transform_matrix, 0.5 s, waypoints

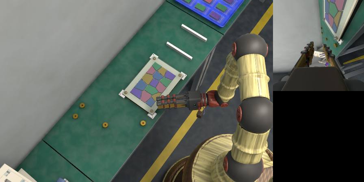R 400 -200 115, 89 44 -14, -23 15 -96, 37. Base. Camera 261 308 1520, 18 -34 -92, -92 -40 -3
matrix: 0.396 -0.231 0.889 0.400 -0.887 0.154 0.435 -0.200 -0.237 -0.961 -0.144 0.115; gripper: 0.037
base: 0.000 0.000 0.000

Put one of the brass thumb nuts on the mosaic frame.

matrix: 0.785 -0.577 0.223 0.390 -0.463 -0.309 0.830 -0.122 -0.410 -0.756 -0.510 0.133
